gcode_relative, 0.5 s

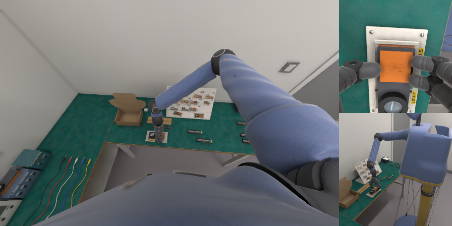R 525 34 36, -2 -1 -100, -98 18 2, 41, tips 0 -32 159, 15 31 160, -15 31 160. Base. Head -5 55. Camera 129 -10 934, 57 -5 -82, -9 -100 0

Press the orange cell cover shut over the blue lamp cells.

G91 G1 X0.0 Y-0.3 Z5.3 A0.0 B0.0 C0.0 S44.9
M100 (index) 0.0 -0.7 0.1
M100 (middle) 0.0 -0.5 0.1
